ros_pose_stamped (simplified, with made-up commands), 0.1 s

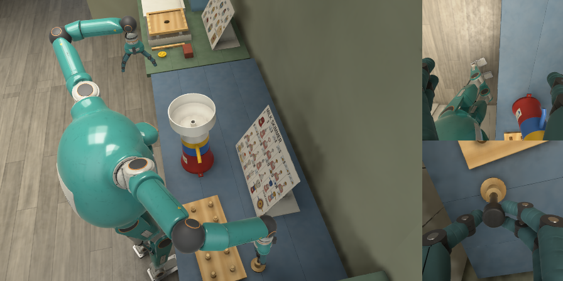R 278 -597 130, 0 1 -100, 54 84 1, 21, tips 0 -20 146, 12 19 147, -12 17 147. L 333 425 320, 0 0 -100, 90 -43 0, 126, tips 0 78 143, 12 -78 145, -12 -78 145. Base. Camera -130 -961 1470, 33 54 -78, 83 -56 -4
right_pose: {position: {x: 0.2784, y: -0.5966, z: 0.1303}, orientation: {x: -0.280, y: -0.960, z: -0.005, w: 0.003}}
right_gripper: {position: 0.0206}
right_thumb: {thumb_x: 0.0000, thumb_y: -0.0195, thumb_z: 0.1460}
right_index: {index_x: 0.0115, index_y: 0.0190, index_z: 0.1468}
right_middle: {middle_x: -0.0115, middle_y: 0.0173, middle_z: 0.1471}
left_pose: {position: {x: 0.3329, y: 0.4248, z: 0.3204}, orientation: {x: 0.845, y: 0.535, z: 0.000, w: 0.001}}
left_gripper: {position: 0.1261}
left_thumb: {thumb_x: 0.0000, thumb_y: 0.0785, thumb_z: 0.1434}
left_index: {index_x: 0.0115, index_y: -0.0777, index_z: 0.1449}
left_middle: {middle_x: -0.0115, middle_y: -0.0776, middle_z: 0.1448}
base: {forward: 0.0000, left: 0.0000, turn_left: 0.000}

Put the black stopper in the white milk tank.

right_pose: {position: {x: 0.2784, y: -0.5966, z: 0.1302}, orientation: {x: -0.280, y: -0.960, z: -0.005, w: 0.003}}
right_gripper: {position: 0.0048}
right_thumb: {thumb_x: 0.0000, thumb_y: -0.0095, thumb_z: 0.1420}
right_index: {index_x: 0.0115, index_y: 0.0120, index_z: 0.1448}
right_middle: {middle_x: -0.0115, middle_y: 0.0103, middle_z: 0.1441}
left_pose: {position: {x: 0.3328, y: 0.4247, z: 0.3206}, orientation: {x: 0.845, y: 0.535, z: 0.000, w: 0.001}}
left_gripper: {position: 0.1260}
left_thumb: {thumb_x: 0.0000, thumb_y: 0.0788, thumb_z: 0.1439}
left_index: {index_x: 0.0115, index_y: -0.0768, index_z: 0.1452}
left_middle: {middle_x: -0.0115, middle_y: -0.0769, middle_z: 0.1448}
